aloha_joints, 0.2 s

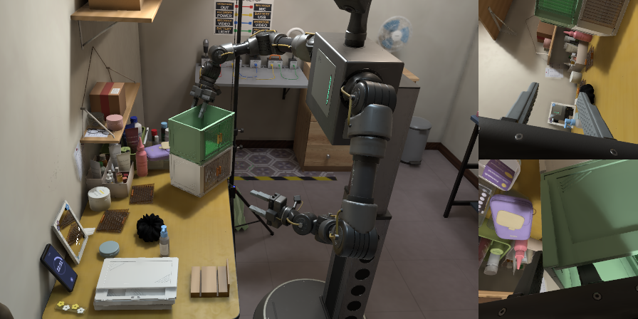R joints 63 69 -77 80 -54 14 50, 541 -498 295, 32 39 -86, -77 64 1, 40. L joints 10 35 -95 101 55 9 -66, 344 72 210, 76 -64 0, 0 0 -100, 56. Torso joints 934. Base. Camera 563 1319 1091, -11 -86 -49, -99 10 5
[0.171, 0.608, -1.661, 1.759, 0.953, 0.159, -1.154, 0.51, 1.108, 1.206, -1.343, 1.390, -0.940, 0.238, 0.869, 0.37, 0.934, 0.000, 0.000, 0.000]

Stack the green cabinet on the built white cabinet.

[0.170, 0.608, -1.661, 1.760, 0.954, 0.160, -1.156, 0.51, 1.125, 1.236, -1.333, 1.418, -0.967, 0.245, 0.873, 0.37, 0.934, 0.000, 0.000, 0.000]
